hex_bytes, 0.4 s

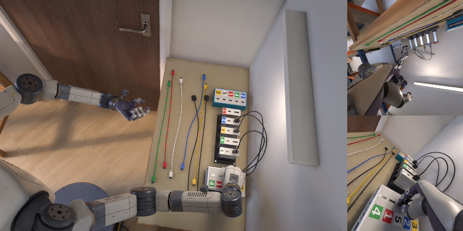R 274 1116 213, 11 99 11, 29 -14 95, 1, tips 11 39 123, 25 54 127, 7 58 125, -10 43 56, -22 42 51. L -82 1009 489, 63 -78 -5, -55 -48 68, 11, tips 15 -29 124, 15 -65 125, 6 -44 74, -10 -40 66, -21 -39 59. Base. Camera 2000, 4 91 40, 100 -4 0

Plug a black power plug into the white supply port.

80E82A766800800800FFF80080080080080080080080080080080080080080080082B7D182780C80D7FEE3E800800800800800800800800800800800800800800800800800802
